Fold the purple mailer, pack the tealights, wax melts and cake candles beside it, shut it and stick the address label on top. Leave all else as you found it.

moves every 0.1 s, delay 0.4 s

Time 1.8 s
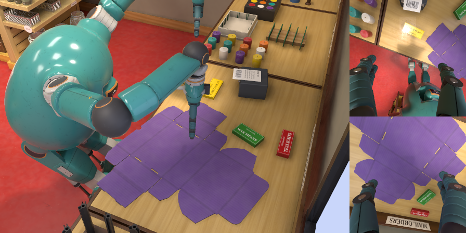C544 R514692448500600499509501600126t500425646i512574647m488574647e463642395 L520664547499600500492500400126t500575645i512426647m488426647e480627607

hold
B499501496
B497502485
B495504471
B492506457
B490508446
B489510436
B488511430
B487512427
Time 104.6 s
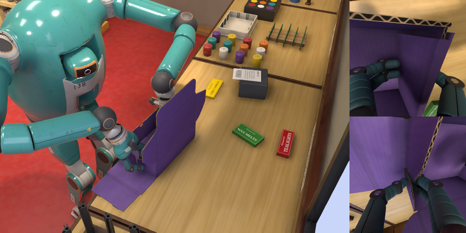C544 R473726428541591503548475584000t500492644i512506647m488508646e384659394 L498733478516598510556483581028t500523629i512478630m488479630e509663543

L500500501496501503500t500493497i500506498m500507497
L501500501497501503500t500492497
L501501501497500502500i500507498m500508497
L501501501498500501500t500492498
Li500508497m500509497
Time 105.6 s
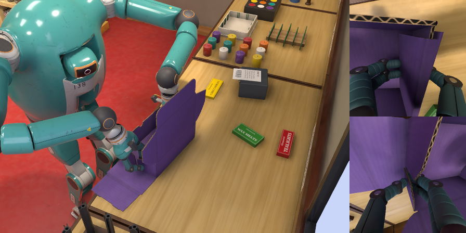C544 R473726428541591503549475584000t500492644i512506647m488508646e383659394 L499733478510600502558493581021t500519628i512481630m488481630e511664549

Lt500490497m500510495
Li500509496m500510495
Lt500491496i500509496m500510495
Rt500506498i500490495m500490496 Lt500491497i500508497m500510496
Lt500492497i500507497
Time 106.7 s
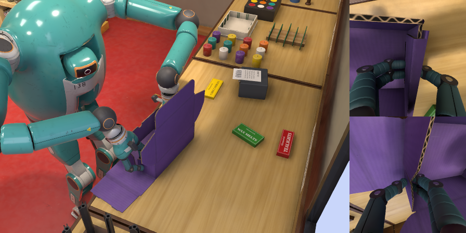C544 R473726428541591503549475584000t500492645i512507647m488507646e383659394 L499733478510600502558493581005t500512627i512489628m488490629e511664550

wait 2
L501501500
L501501501
L501502501503500498500
L501503501505499496500
L501505501507499495500
L502507501508499495500
L502508501509499495500
L502509501508499495500
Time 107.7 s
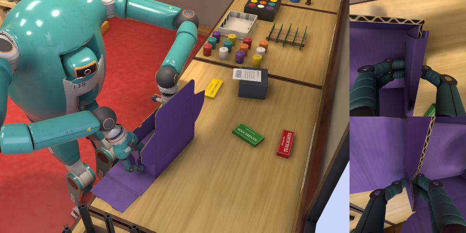C544 R473726428541591503549475584000t500492645i512506647m488508646e383659394 L499733479512599504557489581005t500511628i512489629m488490630e511664548

hold
L502508502503500498500t500487492i500509497m500510496
L503508502502500499500
hold
hold
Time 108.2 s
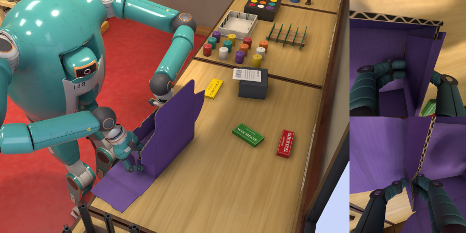C544 R473726428541591503549475584000t500492645i512506647m488508646e383659394 L499734479520597515555476580006t500513628i512490628m488490628e508663540

L503507502497500502500t500488494i500508498m500509497
L502507502494500505500t500489495i500506499m500508498
L502507502496500504500t500491496i500505499m500507498
Lt500492497m500506499
L502507502t500493497i500504499
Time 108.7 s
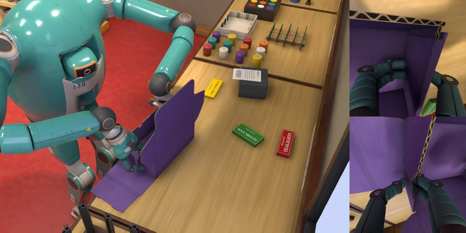C544 R473726428541591503549475584000t500492645i512506647m488508646e383659394 L499734479519597514556478580006t500513628i512490628m488490628e509664541

Lt500493498
Lt500494498m500505498
hold
Lt500496499i500503500m500504499
L502506502499500501500t500499500i500501500m500502500
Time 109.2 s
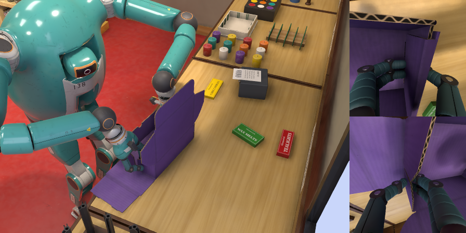C544 R473726428541591503549475584000t500492645i512506647m488507646e383659394 L499734479515598509556484581006t500513628i512490628m488490629e510664544

L502506502497500502500t500501500i500499500m500499500
L502505502496500503500t500502500i500498500m500498500
L501502502496500504500t500504500i500497500m500497500
L501500501494501504500t500505500i500496500m500496500
L501498500493501505500t500511501i500487501m500487501
L500497501493501505500t500510501i500485501m500484501
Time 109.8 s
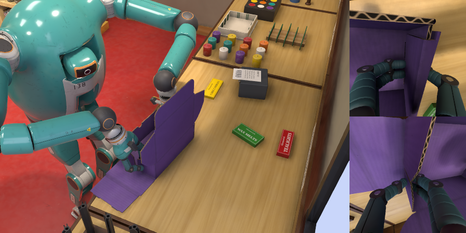C544 R473726428541591503549475584000t500492645i512506647m488507646e383659394 L499735479513599505557488581008t500514628i512488629m488489629e511665547

L500496501494500504500i500489501m500489501
L500494501i500496501m500496501e502494507
L501490500t500502501
L501481500m500501500
L500474500
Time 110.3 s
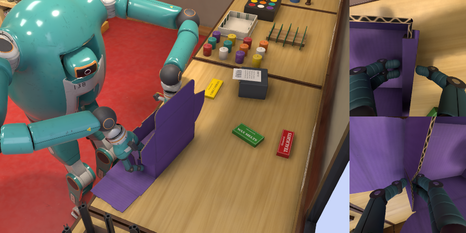C544 R473726428541591503549475584000t500492645i512506647m488507646e383659394 L499733479504600494558503581034t500525629i512474630m488474630e512666555

L500471500
L502473501
L507479505501500500500
L511486508502500499500
Ri500489494m500491496 L512494509
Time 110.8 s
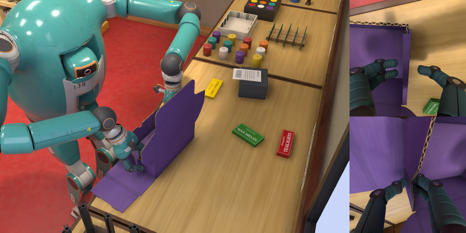C544 R473726428541591503549475584000t500492645i512506647m488507646e383659394 L499722479504600493558503581036t500527630i512474631m488474631e513659556

L512500509502500499500
L508507506
L504512502
L501511500
L500508500
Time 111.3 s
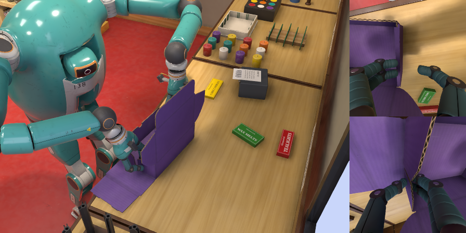C544 R473726428541591503549475584000t500492645i512506647m488507646e383659394 L504715483505600495558501581036t500527630i512474631m488474631e514655560

L501509501
L501510501
Li500498503m500499501
Li500497505
Lm500498502
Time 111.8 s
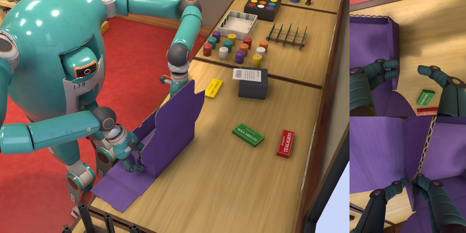C544 R473726428541591503549475584000t500492645i512506646m488507646e383659394 L505718483505600495559501581035t500527630i512475628m488475630e514656560

Li500496506
hold
Li500495507m500497503
hold
L501512502i500494507
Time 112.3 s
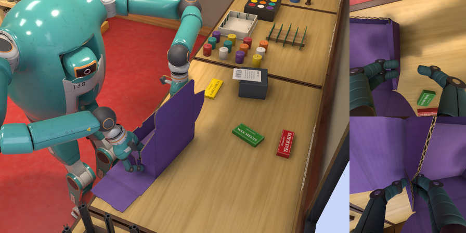C544 R473726428541591503549475584000t500492645i512506646m488507646e383659394 L505718483505600494559502581035t500527630i512476628m488475630e514657560

L501514502
Lm500497502
L501514502i500493507
hold
Lm500496502
L501513502i500492508
L501506502
L501498502i500491508
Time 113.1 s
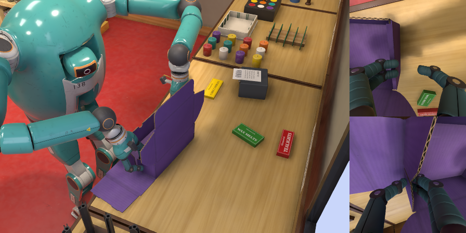C544 R473726428541591503549475584000t500492645i512506646m488507646e383659394 L505718483504600494559503581035t500527630i512476629m488475630e514657561

L501489501
L500482499m500501499
L500478499i500499499m500502498e500484498
L500481500i500505495
L500489500i500506494m500502499
L500497500i500505496
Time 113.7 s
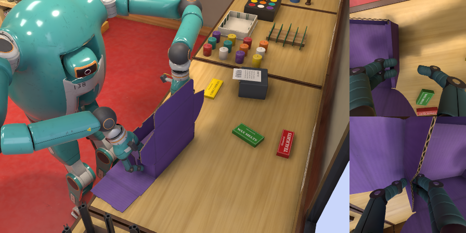C544 R473726428541591503549475584000t500492645i512506646m488507646e383659394 L506715484505600495558501581040t500527630i512468636m488471632e514654560

hold
hold
Ri500490495m500492497
Rt500497502i500500501m500502501
Rt500476507i500521506m500517505
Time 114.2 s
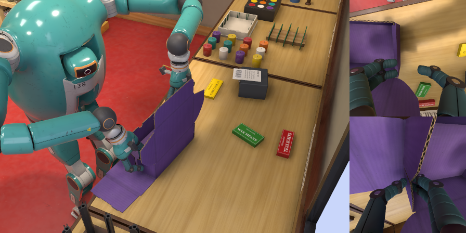C544 R473726428541591503549475584000t500492645i512506646m488507646e383659394 L505707484506600496558500581036t500527630i512474631m488474630e514650560

Rt500448505i500546505m500542506
Rt500446501i500555501m500562499
Rt500457495i500541498m500550496
Rt500476494i500526495m500531494
Rt500490496i500517495
Rt500495498
R499499500t500502499i500502498m500497499 L499501499t500505500i500495500m500495500
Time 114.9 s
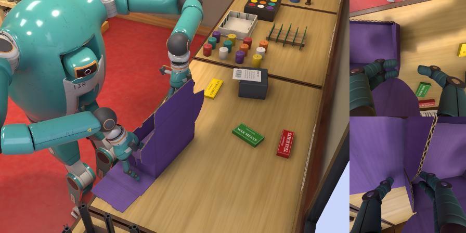C544 R473726428541591503549475584093t500442651i512551652m488554652e384659394 L506708483506600496558500581036t500527630i512474631m488474630e514650560

R497489498500500501500t500510499i500490499m500489499 L496500493t500509505i500487510m500487510
R495477497501500502500t500513499 L493499487501500501500t500515513i500481515m500480516
R493472496502500503500t500511499i500490499m500489499 L491499484t500522515i500478514m500478514
R493473496502500503500t500507500i500489500m500488500 L490500483501499501500t500517510i500485507m500485507
R493475495502500503500t500505500i500488500m500487500 L491500484
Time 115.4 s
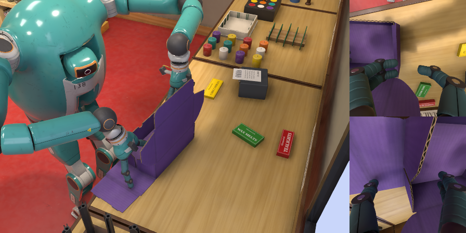C544 R473726428540591503549475584125t500428646i512571647m488571647e383658393 L505708483506600496558500581041t500530630i512472631m488472631e514650559

R493480495504500505500t500505500i500488500m500487500 L492501486500500501500
R494489492506500507500t500506500i500489498m500488497 L493505488
R493500490508499509500t500507500i500488493m500488492 L495509491500500501500t500501500
R492509487509499510500t500508500i500487488m500486485 L497513495t500501500
R489514484509500510500t500509498i500488486m500488487 L499516497
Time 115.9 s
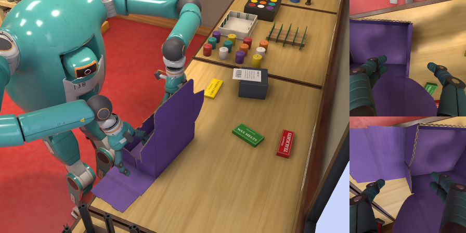C544 R469711426536593507550475583092t500443646i512552647m488552646e380650392 L500707475504600498558500582088t500553646i512448647m488448647e512651549

R484516479507500508500t500509494i500496493m500496493e493504499 L499518499
R480516475503500506500t500509491i500497495m500498497e488501498 L499518499
R476516470500500504500t500510488i500498498m500499499e482500497 L499519499
R474516469498500503500t500511493i500499499m500499499 L499520500
R476516472498500502500t500508500i500495498m500495498 L500519499
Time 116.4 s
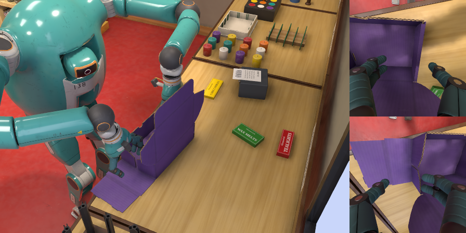C544 R464714419520596521554471579061t500454645i512532634m488531632e378652392 L498714471503600498558500582089t500554646i512447647m488447647e511655546

R482518479498500501500t500498501i500499499m500499500 L500518499
R490522488499500501500t500499495 L499518499
R496522495t500500494 L499516498
R499514499t500503498i500497499m500497499 L498514497
R500505500t500500499i500501500m500501500 L497510496
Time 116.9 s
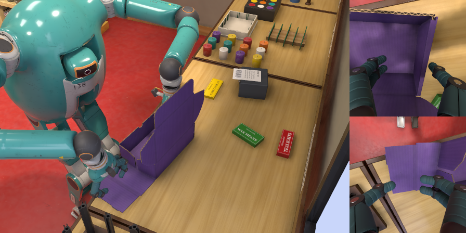C544 R451723404515597521556475579043t500469635i512529631m488529630e368653391 L498724471503600498558500582089t500554646i512447647m488447647e511661545

Rt500501500i500498500m500499500 L497508497
Rt500500499i500502501m500502501 L498508498e498501496
L499509499
L500510500
R500501500m500501500 L500511500501500500500
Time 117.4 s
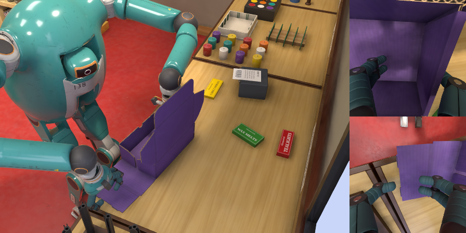C544 R449730401514597520556476579043t500468630i512529630m488528630e368655391 L497731469503600498558500582089t500554646i512447647m488447647e509665544

Li500498501
hold
Li500497501
hold
Li500497502
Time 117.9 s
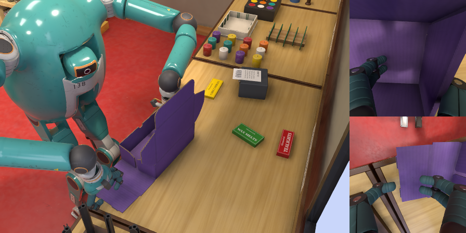C544 R449730402514597520556476579044t500469630i512530631m488530631e368655391 L496732468502600496558502581090t500555645i512449646m488447647e509665544

Li500496502
hold
R501501499
R501505499 Li500495501
R501510499 Lt500499500
R501513499 Li500494501
R501512499499500500500
R503508503
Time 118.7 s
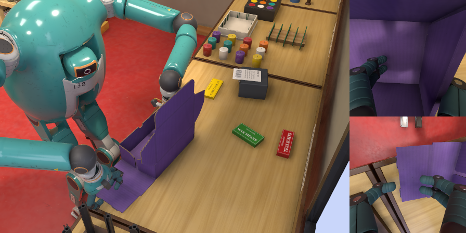C544 R449730402514597520556476579044t500469630i512530631m488530631e369656391 L496732468501600495558503581089t500555645i512449646m488447647e509665544

R507504507 Li500493501
R508504510
R507503509
R504502506t500501501 Li500492501
R503501505502500499500
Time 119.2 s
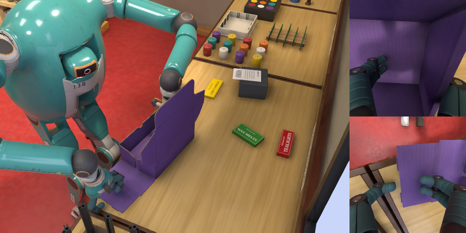C544 R450735402514597519556477579044t500469629i512530631m488530631e370658392 L496732469501600495558503581089t500554645i512449646m488447647e509665544

R503497504504500498500t500504501
R503492504506500496500t500506500
R503489504507500495500 Li500491500
R504488505507499495500t500509498
R505487507508499496500t500510498 Li500490500
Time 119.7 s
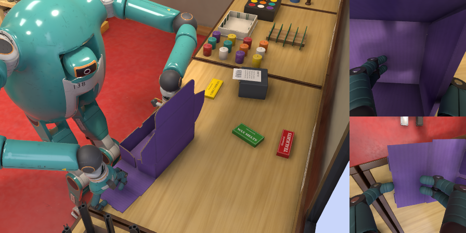C544 R451734405514597519556477579048t500465630i512530631m488530631e371658392 L496732468501600495558503581089t500554645i512449647m488447647e510665544

R506487508509500495500t500511497e495496499
R506488509509500495500t500513496 Li500489500
R507490511508499495500t500514496
R507494510506499496500t500514496
Rt500513498 Li500488500
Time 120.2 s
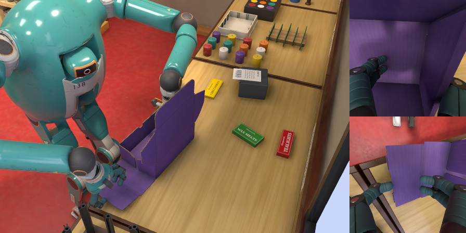C544 R452728405521593529554464576050t500463632i512530631m488530631e367656391 L496732468501600495558503581089t500554645i512449647m488447647e510665544

Rt500511499 Lt500500501
hold
Rt500505503 Li500488499
R505505507t500502506 Li500487499
Rt500499507 Lt500499500
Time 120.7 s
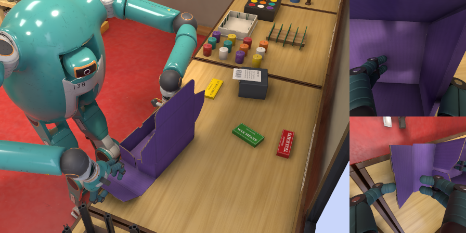C544 R452723406526590535552456573041t500472625i512530631m488530631e365656391 L496732469501600495558503581089t500554645i512448647m488447647e510665544

Rt500496509
Rt500494509
Rt500492510 Lt500500499
Rt500493509 Li500487499
Rt500495507
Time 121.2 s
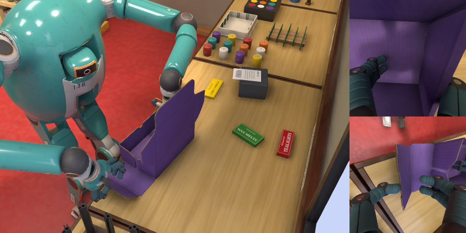C544 R453723406527589536552455573035t500478624i512530631m488530631e365656391 L496732469501600496558503581090t500554646i512448647m488447647e510665544

hold
Li500486499
Rt500510499
R501502502t500514498
R496502494503499498500t500516497
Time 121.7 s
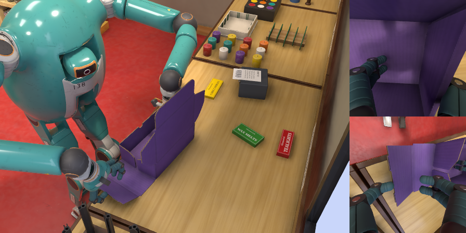C544 R452724406526590535552456573053t500460634i512530631m488530631e365656391 L496732469501600496558503581090t500554645i512448646m488447647e510665545

R493509490499499501500t500515496
R493519489492500506500t500511496 Lt500499501
R496524492488500509500t500505496
R500523498488500509500t500497499 Li500491500
R504517504491500506500t500494500
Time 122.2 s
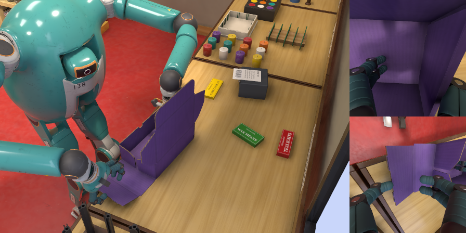C544 R451724404526589536551455573044t500469633i512530631m488530631e364656391 L497732469501600496558503581091t500554645i512446646m488447647e510665545

R507509510t500493501 Lt500501499i500492500
R508500511501500499500t500495500 Li500493500
R507494510507500496500t500497501
R507489509511500493500 Li500494500
R506483508512500492500
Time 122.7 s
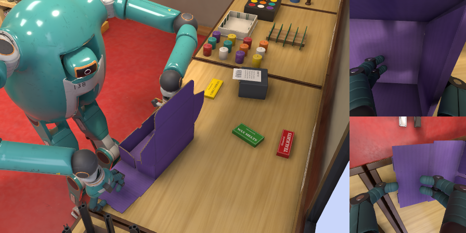C544 R450734403514597519556476579042t500471629i512530631m488530631e370658392 L497733469501600495558503581091t500553646i512444646m488447647e510665544

R508479510511500493500t500501500e493495500 Li500495501
R510476513510500493500 Li500495501
R512475516508500495500t500502500 Li500496501
R513477519505500497500
R514478518
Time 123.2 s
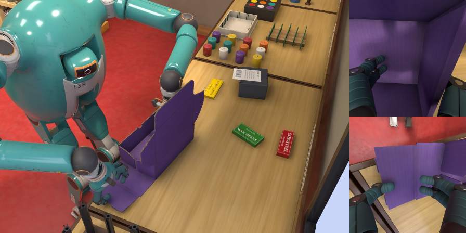C544 R454728409524591533553459575046t500467630i512530631m488530631e367658391 L496733469501600495558503581092t500555645i512444646m488447647e510665544

R513480516500500500500 Li500497500
R512483516
R512484516499500501500
R513486517 Li500498501
R514489519e517494502
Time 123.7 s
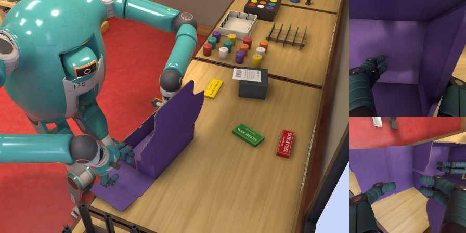C544 R461714418530586541549449570044t500469630i512530631m488530631e370655391 L496732468501600495558503581091t500555645i512445647m488447647e509665544

R514492520
R515494520 Li500499501
R516497520 Li500499502
R515500520
R514505519499500501500 Li500500502
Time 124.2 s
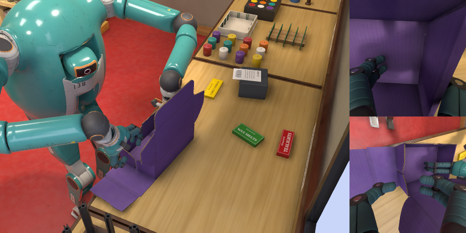C544 R468706429529587540550450571044t500469630i512530631m488530631e379652392 L496733468501600495558503581091t500555645i512445646m488447647e510665544

R513511517498500501500
R509518511498500501500
R503523504
R500519499 Li500500501
R500510498
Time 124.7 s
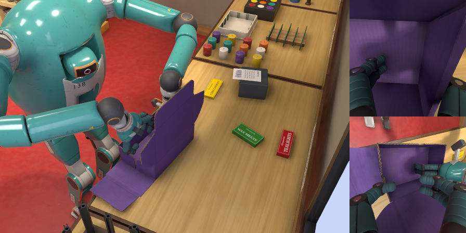C544 R476706440528587540550451572044t500469630i512530631m488530631e389654395 L496732468501600495558504581091t500555645i512446647m488447647e510665544

Li500501501
hold
Lt500499501
R500502499e501496500
R500505499e501498500
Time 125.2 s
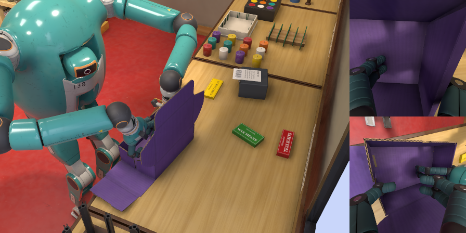C544 R477714442528588538551453572044t500469630i512530631m488530631e391658396 L496732468501600495558504581091t500555645i512446647m488447647e510665544

R500505500 L500509502
Li500502501
R501501499 Li500502502
hold
Li500503502
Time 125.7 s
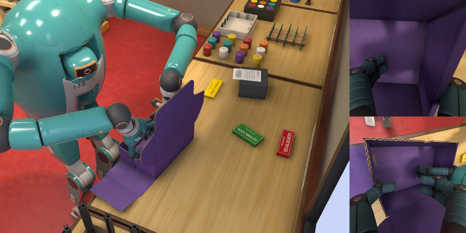C544 R477715442528588538551453572044t500469630i512530631m488530631e391657396 L496733468501600495558504581090t500554646i512446646m488447647e510665544

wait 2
R500501500
Li500504501
Lt500500499
R501501499
hold
Li500504502
R500504500
R500506500
Lt500501501i500505502
R501502499
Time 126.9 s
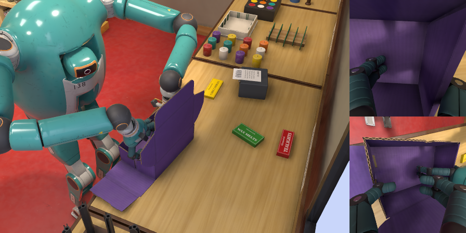C544 R477716442528588538551453572044t500469630i512530631m488530631e391657396 L496733468501600495558504581090t500554645i512446646m488447647e510665544

hold
hold
R502488502 Lt500499500
R503476503
R500474497 Li500505502
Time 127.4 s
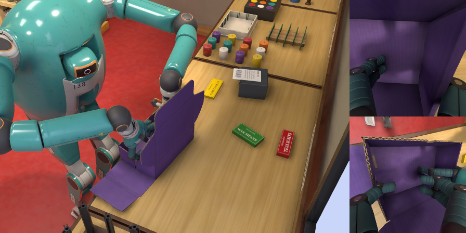C544 R477717442528588538551453572044t500469630i512530631m488530631e391658396 L496732468501600495558504581091t500555646i512446647m488447647e510665544

R494479490501500500500 Lt500499500
R489485482 Li500506501
R485492477499500501500 Lt500499500
R484498476497500503500
R484500476495500504500
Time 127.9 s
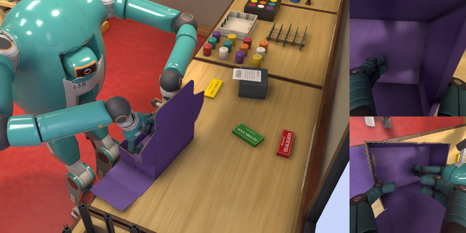C544 R477707441528588539551452572044t500469630i512530631m488530631e389654395 L496732468501600495558504581091t500555646i512446647m488447647e510665544

R484497478494500505500e489487498 Li500506502
R483490480492500505500
R482484481491500506500
R483485483491500506500
R490490490495500504500
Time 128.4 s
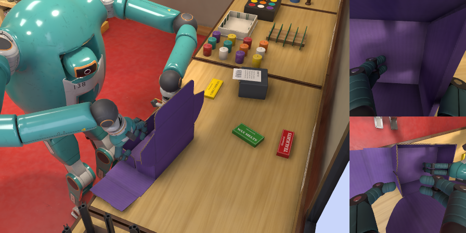C544 R467704428523591533553460575044t500469630i512530631m488530631e381649393 L496733468501600495558504581090t500554646i512446646m488447647e509665544

hold
R501501499 Li500507502
hold
R500502498
R496512491499500500500
